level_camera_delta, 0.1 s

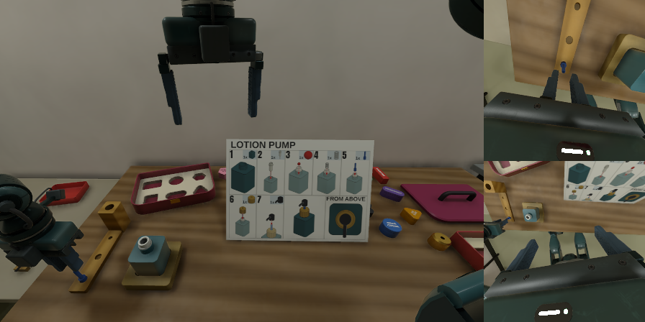R -41 108 297, 0 100 0, 97 0 26, 110. L -383 426 217, 1 100 0, 100 -1 -1, 23. Base. Head -15 34. Camera 510, 0 57 82, 100 0 0

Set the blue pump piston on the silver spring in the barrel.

R500500500 L500520500500500500500
